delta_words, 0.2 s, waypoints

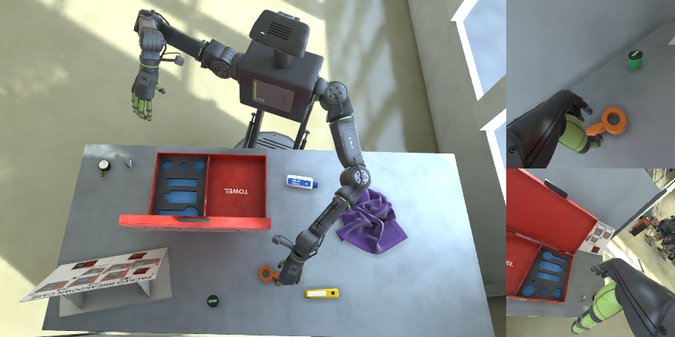R -324 1055 697, 0 100 0, -36 0 -93, 96, tips 15 -12 123, 21 106 124, 4 106 125, -13 107 122, -28 104 102. L 121 1393 163, -24 97 6, 24 0 97, 27, tips 15 -18 125, 15 -76 126, 6 -43 74, -10 -41 66, -21 -39 59. Base. Camera 2278, 2 92 40, 100 -2 0

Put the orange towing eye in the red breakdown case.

R right 1 tipaway 0 L left 2 down 10 near 1 ccw 1 tipright 1 open 1t500499500i500500500m500500500r500500499l500500499
